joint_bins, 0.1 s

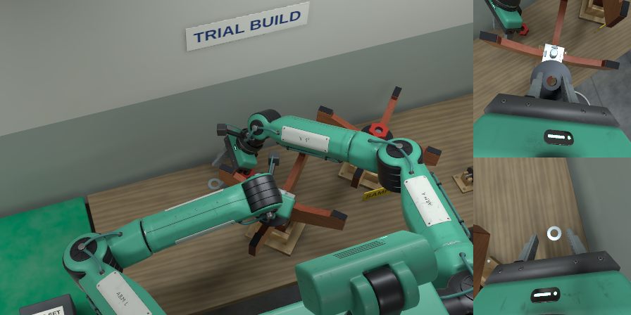R joints 76 13 -97 52 -63 53 -62, 745 11 853, 2 57 -82, 100 -5 -1, 60. L joints 73 22 -77 118 -123 85 48, 514 -44 1013, 34 -31 -89, -68 -73 -1, 37. Torso joints 672. Base. Camera -244 327 2368, 55 -20 -81, -32 -95 2

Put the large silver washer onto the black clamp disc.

128 128 128 128 128 127 129 139 128 128 128 128 128 128 128 64 128 128 128 128
